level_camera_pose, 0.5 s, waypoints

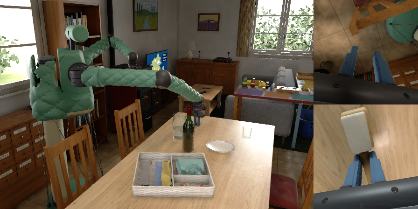R 316 765 1926, 0 100 1, 86 0 -51, 15. L -201 479 2192, 0 100 0, -85 0 -52, 29. Base. Camera 811, 0 30 95, 100 0 0
R579691732500600501586500449015 L450620798500600500415500448029 B500500500

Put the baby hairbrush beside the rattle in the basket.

R571644732500600500579500439000
